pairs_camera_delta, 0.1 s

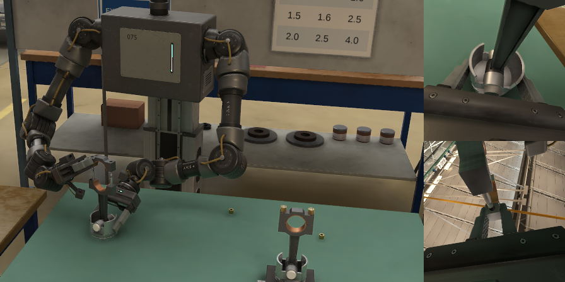R -349 56 1776, 76 -30 -57, 50 -30 82, 21. L -325 249 1837, -46 74 -49, -86 -23 47, 80. Camera 969, 4 -92 -38

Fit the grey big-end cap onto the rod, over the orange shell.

R: position x=+0 y=+4 z=+1 rotation rx=-0.1 ry=+0.1 rz=-0.1 grip=-13 | L: position x=+0 y=+0 z=+1 rotation rx=+0.0 ry=+0.1 rz=+0.0 grip=-14
